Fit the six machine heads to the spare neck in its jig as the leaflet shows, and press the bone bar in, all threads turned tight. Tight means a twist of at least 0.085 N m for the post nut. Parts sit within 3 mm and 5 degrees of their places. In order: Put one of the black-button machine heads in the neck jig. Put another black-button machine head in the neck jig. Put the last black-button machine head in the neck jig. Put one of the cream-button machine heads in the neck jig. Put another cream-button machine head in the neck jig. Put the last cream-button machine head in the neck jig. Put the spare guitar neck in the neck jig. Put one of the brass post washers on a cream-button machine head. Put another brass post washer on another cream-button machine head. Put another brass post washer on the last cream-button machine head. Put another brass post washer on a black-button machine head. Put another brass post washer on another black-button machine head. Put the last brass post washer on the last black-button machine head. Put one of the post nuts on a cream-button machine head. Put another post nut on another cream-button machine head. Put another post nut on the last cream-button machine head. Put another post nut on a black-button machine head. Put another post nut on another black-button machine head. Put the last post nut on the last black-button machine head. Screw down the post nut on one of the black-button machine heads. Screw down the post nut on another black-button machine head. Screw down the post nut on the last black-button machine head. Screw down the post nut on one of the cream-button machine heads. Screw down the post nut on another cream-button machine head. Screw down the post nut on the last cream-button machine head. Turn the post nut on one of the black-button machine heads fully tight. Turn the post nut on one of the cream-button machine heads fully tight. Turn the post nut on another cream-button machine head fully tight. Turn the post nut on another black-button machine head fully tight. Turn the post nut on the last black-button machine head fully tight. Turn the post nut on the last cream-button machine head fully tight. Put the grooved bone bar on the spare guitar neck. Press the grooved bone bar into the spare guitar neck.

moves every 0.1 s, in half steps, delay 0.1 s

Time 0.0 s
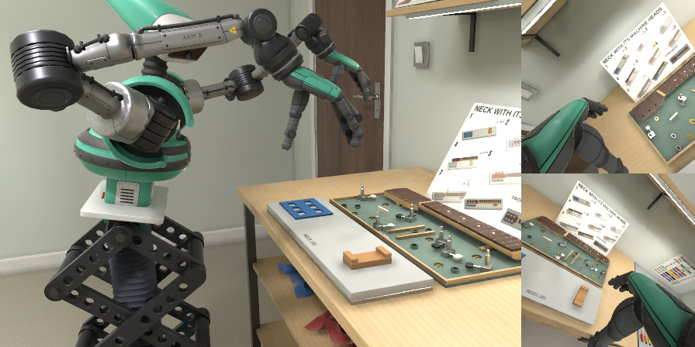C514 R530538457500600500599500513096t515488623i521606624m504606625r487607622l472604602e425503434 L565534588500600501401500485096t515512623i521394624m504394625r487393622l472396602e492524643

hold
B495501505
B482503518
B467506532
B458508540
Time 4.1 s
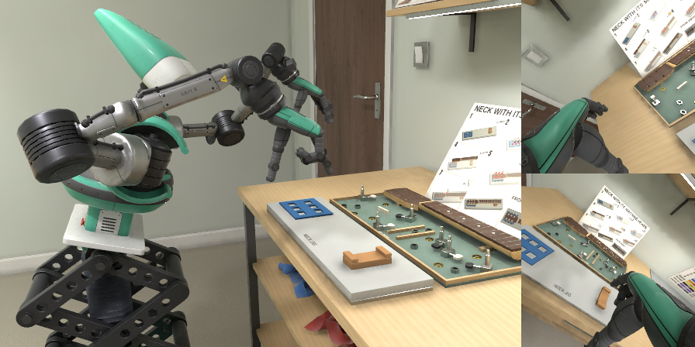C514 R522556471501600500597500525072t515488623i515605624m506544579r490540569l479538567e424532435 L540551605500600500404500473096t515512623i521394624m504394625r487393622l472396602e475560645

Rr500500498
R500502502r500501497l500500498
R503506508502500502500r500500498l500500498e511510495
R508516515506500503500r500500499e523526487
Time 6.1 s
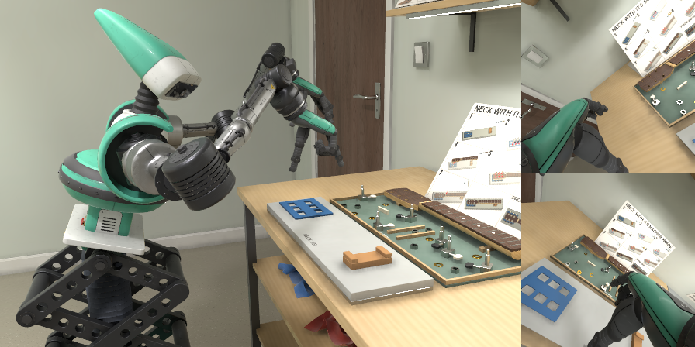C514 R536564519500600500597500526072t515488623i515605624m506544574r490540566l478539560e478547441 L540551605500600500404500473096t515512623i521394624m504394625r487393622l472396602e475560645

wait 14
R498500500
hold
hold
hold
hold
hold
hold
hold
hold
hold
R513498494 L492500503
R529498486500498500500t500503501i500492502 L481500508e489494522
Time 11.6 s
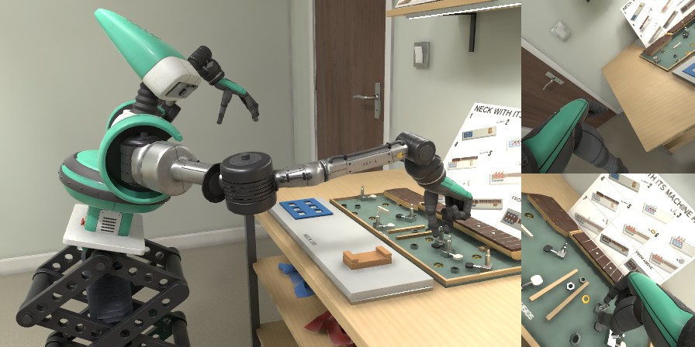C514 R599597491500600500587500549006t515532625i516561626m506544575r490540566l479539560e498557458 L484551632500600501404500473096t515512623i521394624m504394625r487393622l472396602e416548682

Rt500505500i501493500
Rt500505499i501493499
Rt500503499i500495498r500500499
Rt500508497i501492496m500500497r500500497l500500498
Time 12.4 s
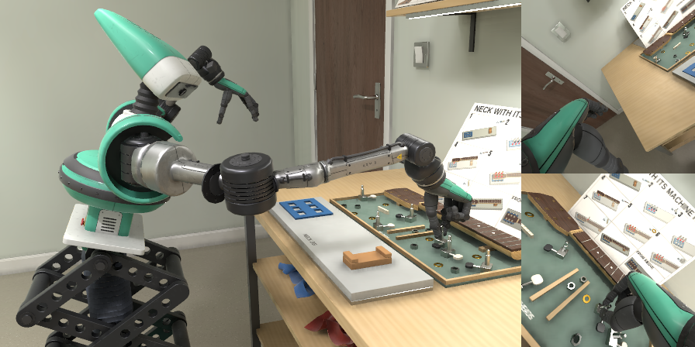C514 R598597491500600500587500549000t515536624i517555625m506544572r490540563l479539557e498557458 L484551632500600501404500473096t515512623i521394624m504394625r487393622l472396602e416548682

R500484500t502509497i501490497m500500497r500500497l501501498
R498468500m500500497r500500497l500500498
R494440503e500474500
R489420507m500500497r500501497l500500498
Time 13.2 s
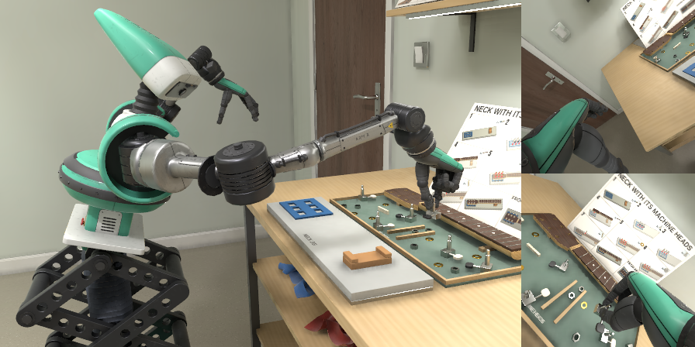C514 R591580496500600498589501545000t515536624i516555626m506544564r491541557l479540552e494551453 L484551632500600501404500473096t515512623i521394624m504394625r487393622l472396602e415548682

R388498574488514501500
R385498579488516501500
R385500579488516503500r500502499l500501499e493488495
R387500579488516503500e505484505
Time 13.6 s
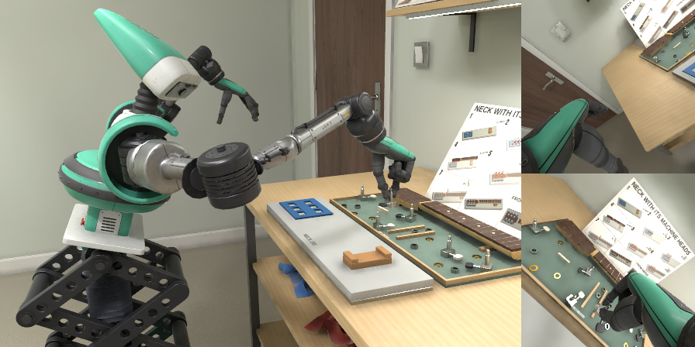C514 R572579509500600491593504537000t515536624i516555626m506545563r490542556l478541551e490550449 L484551632500600501404500473096t515512623i521394624m504394625r487393622l472396602e415548682

R387500579489516505500
R387502579489516505500
R387500579489514505500
R391500576489514505500
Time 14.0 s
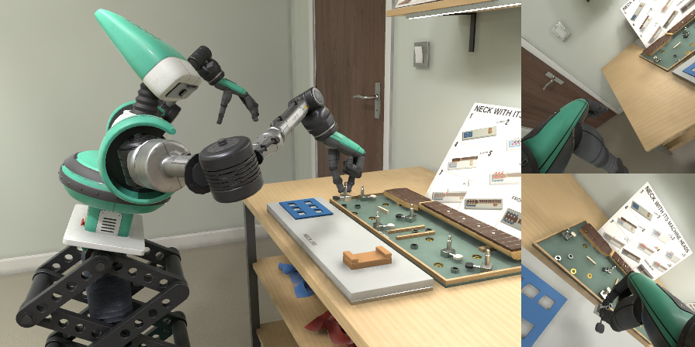C514 R547579526496598482597508525000t515536624i516555626m506545563r490543556l478542550e494547453 L484551633500600501404500473096t515512623i521394624m504394625r487393622l472396602e416548682

R406502566489512505500
R426508552491510505500e537484554
R452524534494506503500e523490535
R474540517498504502500
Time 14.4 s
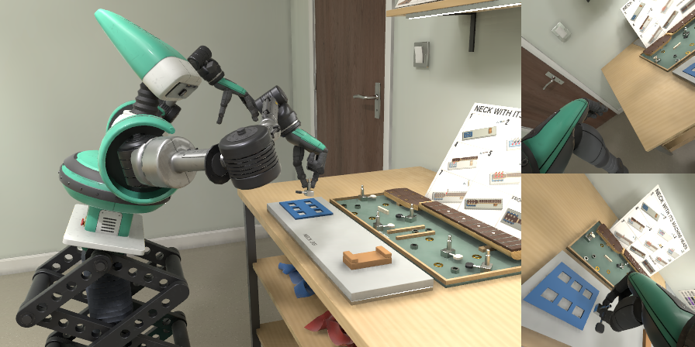C514 R531580538493597477598511517000t515536624i516555626m506545563r490543556l478542550e500545461 L484551633500600501404500473096t515512623i521394624m504394625r487393622l472396602e416548682

R491544505
R498534500
R500518500
hold
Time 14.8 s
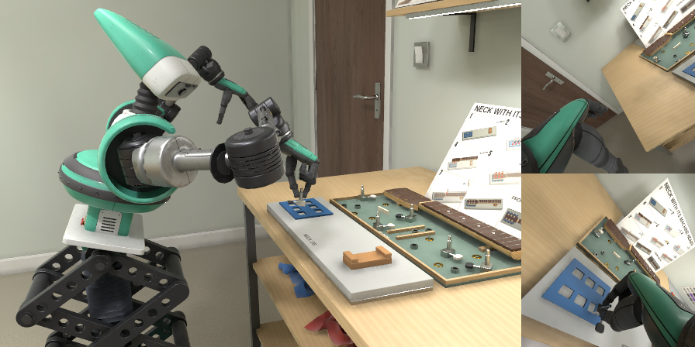C514 R528588540491597476598512515000t515536624i516555626m506545563r490543556l478542550e501547463 L484551632500600501404500473096t515512623i521394624m504394625r487393622l472396602e415548682

hold
R500500500
hold
R500504500498500502500
R502512502497498504500
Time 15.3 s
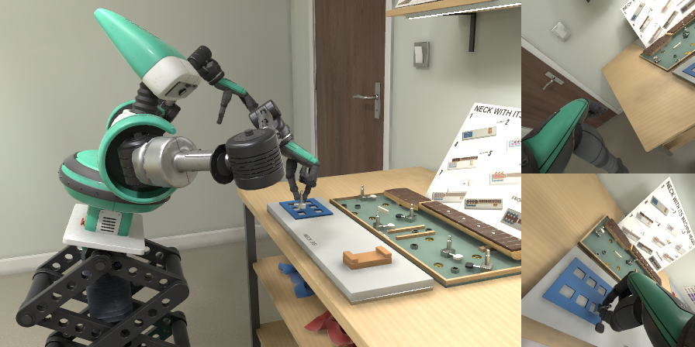C514 R528588540491597476598512515000t515536624i516555626m506545563r490543556l478542550e501547463 L484551632500600501404500473096t515512623i521394624m504394625r487393622l472396602e415548682

R504518501497498504500
R504516500
R502510500
R500504504
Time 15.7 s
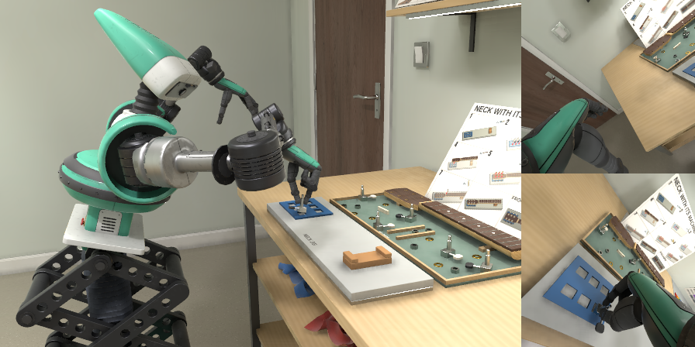C514 R528591540489596474598515516000t515536624i516555626m506545563r490543556l478542550e502548464 L484551633500600501404500473096t515512623i521394624m504394625r487393622l472396602e415548682

R503502508
R503500508
R502500504504500498500
R498500498513498492500
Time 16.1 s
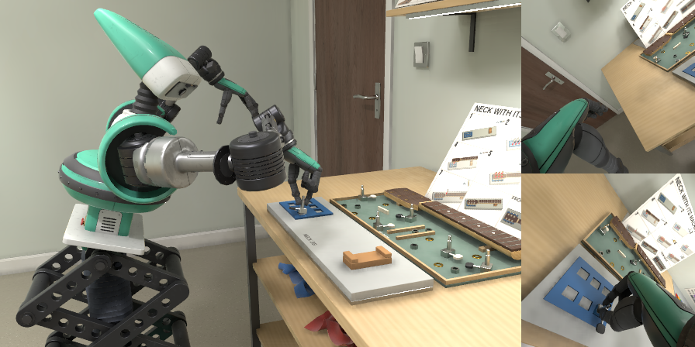C514 R529592541489596474598515516000t515536624i516555626m506545563r490543556l478542550e503548465 L484551633500600501404500473096t515512623i521394624m504394625r487393622l472396602e415548682

R495502491523498487500
R492504485528498484500
R492504485529498486500t501505499i501495498
R492506487521498489500t500501500i500499500 L500500500
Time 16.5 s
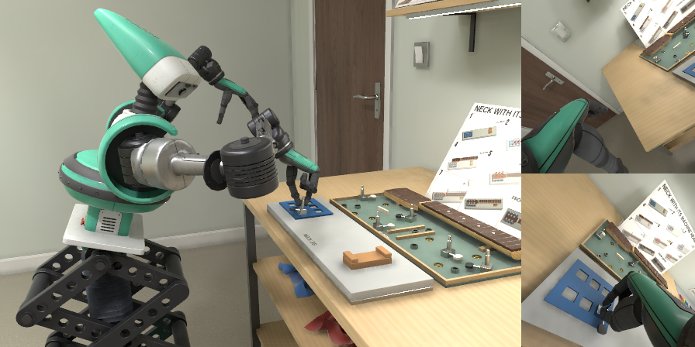C514 R529593540497599487598505518000t515536624i516555626m506545563r490543556l478542550e498550457 L484551632500600501404500473096t515512623i521394624m504394625r487393622l472396602e415548682

R495504491513500492500t500499500i500501500
Rt500499500i500502500
Rt500498500i500502500
Rt500497500i500503500
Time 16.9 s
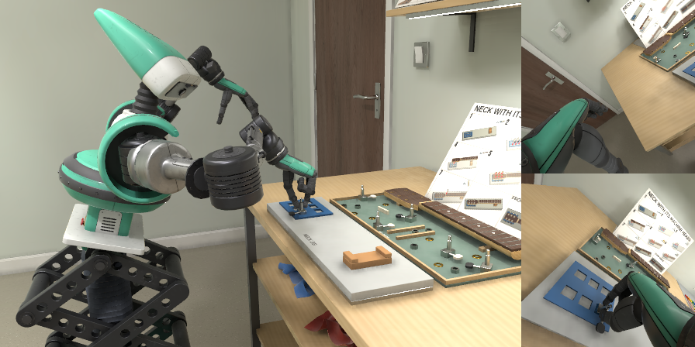C514 R528593539503600497598497519001t515534624i516556626m506545563r490543556l478542550e492552451 L484551633500600501404500473096t515512623i521394624m504394625r487393622l472396602e415548682

Rt500494500i499507500m500500502r500499502l500499501
R500500500t500496500m500500504r500498506l501498505
Rt500499500m500500505r500498504l500498504
R500498500m500497506r500497504l501498506
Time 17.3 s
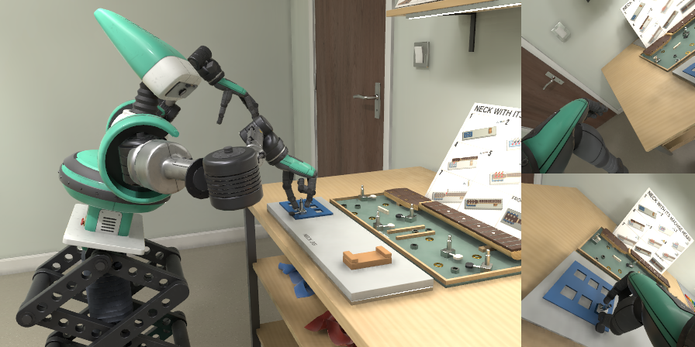C514 R528593539503600497598497519009t515529625i516562626m506545565r490542558l478541552e492552451 L484551632500600501404500473096t515512623i521394624m504394625r487393622l472396602e415548682

R500486500m500498505r500498504
R500472500t500499500m500500505l501500504
R508454499500502500500t500497500i499503500l500500502
R520444498500508500500m500500502r500500502
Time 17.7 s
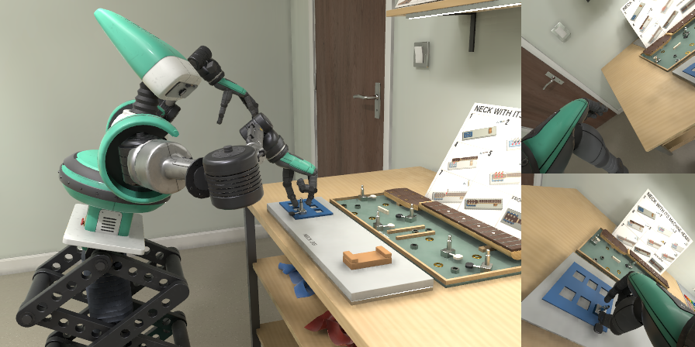C514 R528591539503600497598497519008t515530625i515564626m506543572r490539563l479539558e492551451 L484551632500600501404500473096t515512623i521394624m504394625r487393622l472396602e415548682

R546456494500520500500m500500501l500500501e516480518
R573478489502532502500m500500501r500501501e522484528
R603494485502546502500r500501501
R623498483502554502500
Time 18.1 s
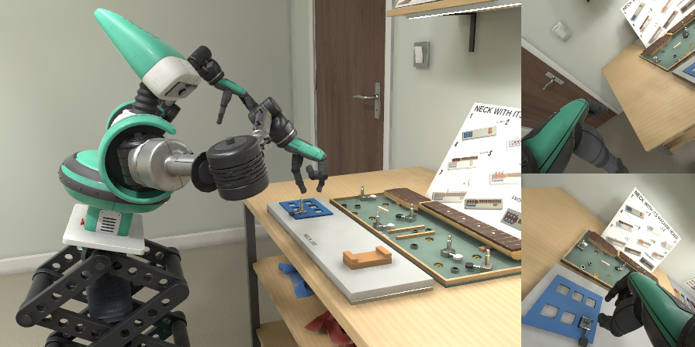C514 R536583537502600497600498506013t515527625i515567626m506543574r490539565l479539560e495548454 L484551633500600501404500473096t515512623i521394624m504394625r487393622l472396602e415548682

R633502481502558500500
R635502481502558500500i500500499e543494567
R635504481502558498500e541492573
R632502479502558498500e541492584
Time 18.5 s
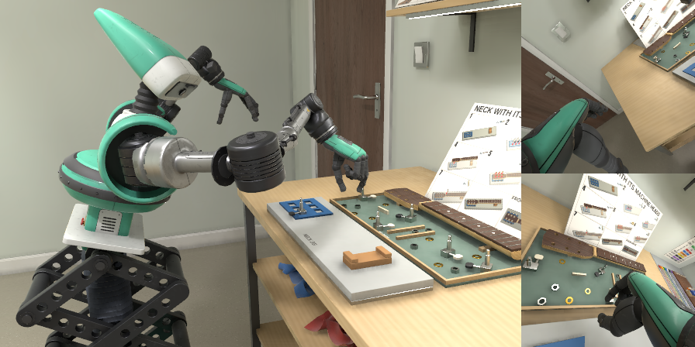C514 R561583534499600499595500469013t515527624i515566626m506544574r490540566l479539560e503548465 L484551633500600501404500473096t515512623i521394624m504394625r487393622l472396602e415548682

R623504481502554498500
R609500484500548498500
R579502488500536496500
R552500494500524496500
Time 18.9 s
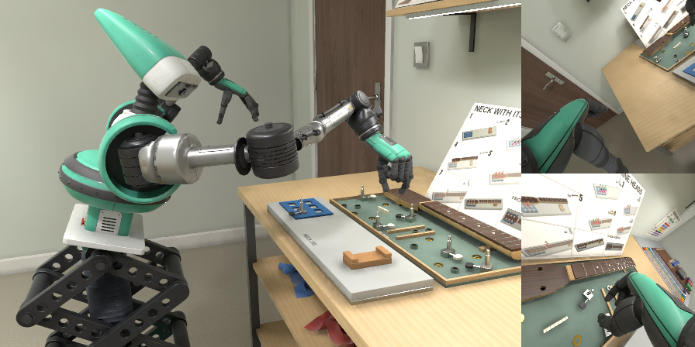C514 R588584529498600500575502434013t515527624i515566625m506544574r490540566l479539560e511547487 L484551632500600501404500473096t515512623i521394624m504394625r487393622l472396602e415548682

R526500495
hold
hold
hold
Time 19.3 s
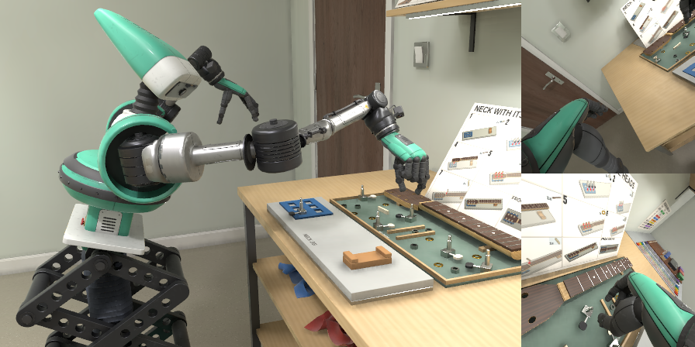C514 R593584529499600501570501429013t515527624i515566625m506544574r490540566l479539560e512547490 L484551633500600501404500473096t515512623i521394624m504394625r487393622l472396602e415548682

R502506504
R507516507
R509530509
R509542509500500498500
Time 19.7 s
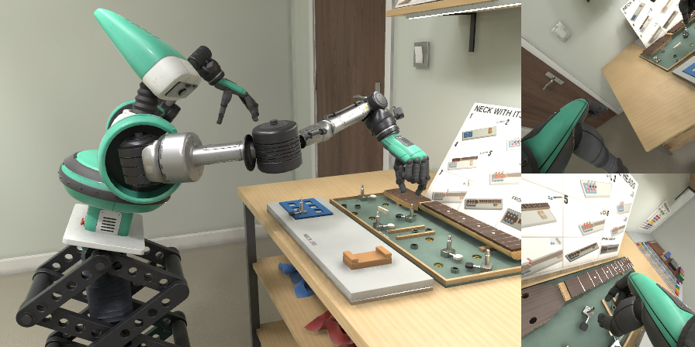C514 R593585529500600500570501429013t515527624i515566625m506544574r490540566l479539560e512547491 L484551632500600501404500473096t515512623i521394624m504394625r487393622l472396602e415548682

R507550505
R502548502t500503500i500499500
R500536500t500505500i500496501e500510496
R500522500t500505500
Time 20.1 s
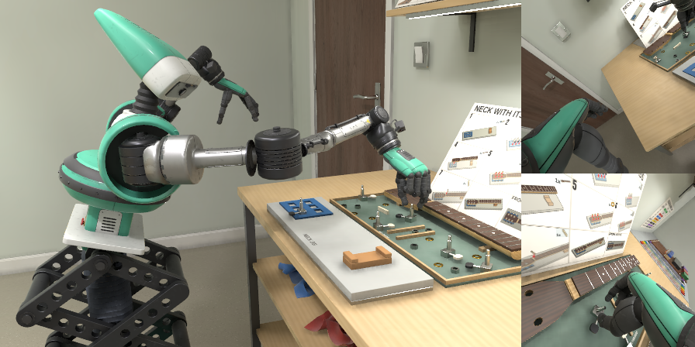C514 R595595530500600500570500429011t515529625i515566625m506544574r490540566l479539560e513552492 L484551633500600501404500473096t515512623i521394624m504394625r487393622l472396602e415548682

R500510500t500505500i500495500
Rt500505500i501493500
Rt500505500i501493500
Rt500505500i501494500
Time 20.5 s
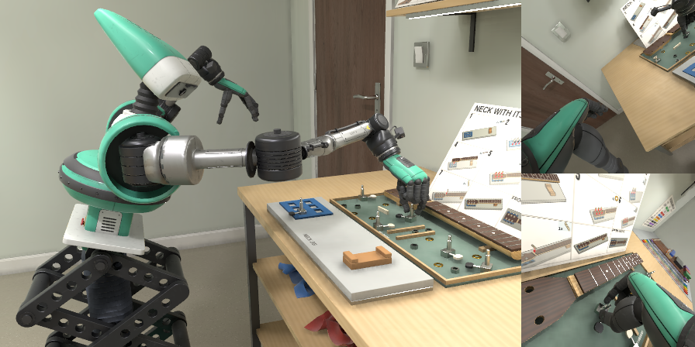C514 R595598530500600500570500429002t515535625i516559626m506544574r490540566l479539560e513552492 L484551633500600501404500473096t515512623i521394624m504394625r487393622l472396602e415548682

Rt500505500i501493500
Rt501504498i501494498
Rt501508497i502490496m500500497r500500497l500500497
R500498500t501509496l501500497
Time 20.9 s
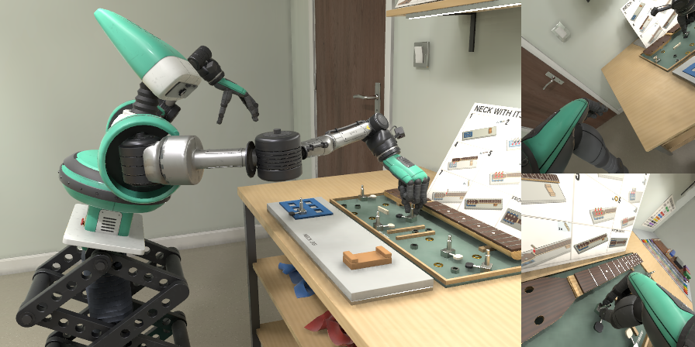C514 R595597530501600500570500429000t515536625i516556626m506544574r490540566l479539560e513552492 L484551633500600501404500473096t515512623i521394624m504394625r487393622l472396602e415548682

R500496500t501511497i501491497m500500497r500500497
R500488500m500500497r500500497l501501497
R498476500t501510497m500500497r500500497
R496452500
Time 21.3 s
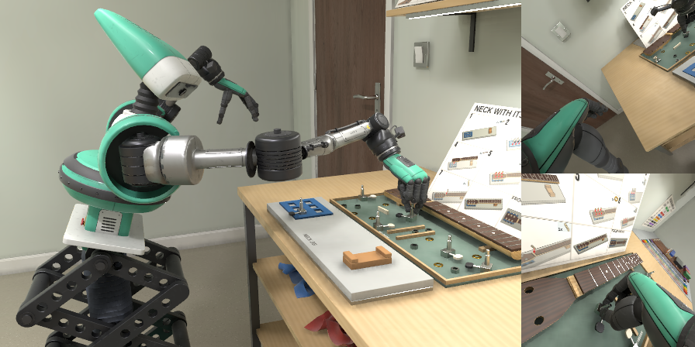C514 R595597530500600500570500429000t515537624i516556626m506544571r490540562l479539556e513552492 L484551633500600501404500473096t515512623i521394624m504394625r487393622l472396602e415548682

R492426501500496502500i502489496m500500497r500500497l500500498
R474418505500488502500
R449434512499478506500
R420460520497464508500i502490497m500500497r499501498l500501498e485480441
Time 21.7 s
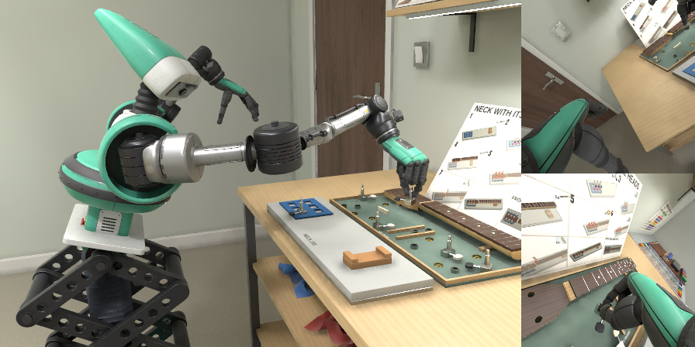C514 R592583531500600501574501432000t515537624i516556626m506544567r491540559l479540553e512546488 L484551633500600501404500473096t515512623i521394624m504394625r487393622l472396602e415548682

R395482527495452511500e481488432
R377494534496444513500e477498428
R370500537494442515500t502509497m500501498r500501499l500501499e479502442
R368500537492440515500e480500452
